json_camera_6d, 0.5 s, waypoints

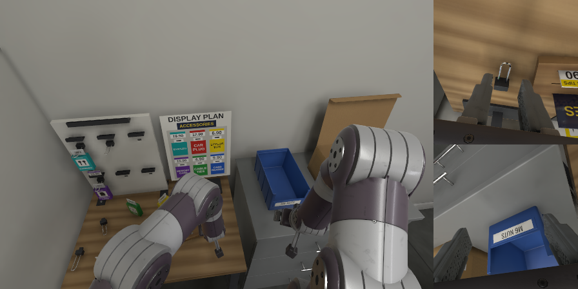R 253 257 720, 13 34 93, -96 -18 20, 94. L -29 339 893, -9 30 95, -99 10 -12, 35. Base. Camera 1653, 0 -73 -68
{"right": {"position": [0.253, 0.257, 0.720], "rotation": [-0.238, 0.921, -0.308, -0.963, -0.182, 0.198], "gripper": 0.094}, "left": {"position": [-0.029, 0.339, 0.893], "rotation": [0.134, 0.947, -0.291, -0.987, 0.102, -0.122], "gripper": 0.035}, "base": [0.000, 0.000, 0.000]}

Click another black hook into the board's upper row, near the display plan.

{"right": {"position": [0.253, 0.257, 0.720], "rotation": [-0.237, 0.922, -0.307, -0.963, -0.181, 0.199], "gripper": 0.094}, "left": {"position": [-0.033, 0.343, 0.945], "rotation": [0.141, 0.946, -0.292, -0.986, 0.107, -0.129], "gripper": 0.035}, "base": [0.000, 0.000, 0.000]}
